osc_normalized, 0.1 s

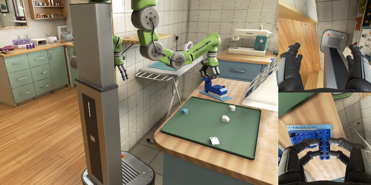R 550 -334 100, 0 0 -100, 16 99 0, 19, tips 18 -18 131, 18 17 131, -18 16 131, -18 -17 131. L 193 199 78, 0 0 -100, 18 -98 0, 126, tips 18 74 147, 18 -74 147, -18 -74 147, -18 74 147. Base. Camera -705 -986 549, 63 68 -38, 73 -69 -1

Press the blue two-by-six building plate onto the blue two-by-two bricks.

[-0.001, 0.000, -0.018, 0.000, 0.000, 0.000, 0.93, 0.000, 0.000, 0.000, 0.000, 0.000, 0.000, 0.000, 0.000, 0.000, 0.000, 0.000, 0.000, 0.000, 0.000, 0.000, 0.000, 0.000, 0.000, -1.00, 0.000, 0.000, 0.000, 0.000, 0.000, 0.000, 0.000, 0.000, 0.000, 0.000, 0.000, 0.000, 0.000, 0.000, 0.000]
